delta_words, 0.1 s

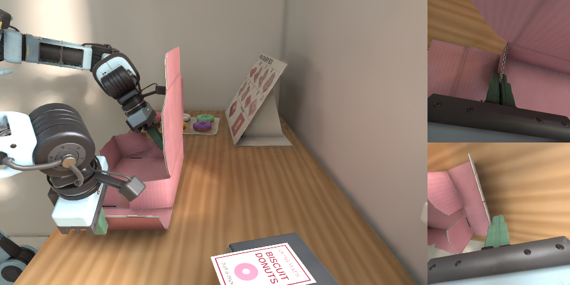R -194 322 449, -1 91 41, 2 41 -91, 0. L -149 321 843, 51 86 2, 5 0 -100, 2. Base. Camera 368, 0 35 94, 100 0 0

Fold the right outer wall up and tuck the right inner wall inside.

R right 1 up 12 away 16 tipaway 5 open 15 L left 1 down 8 near 4 cw 1 tipleft 2 close 2
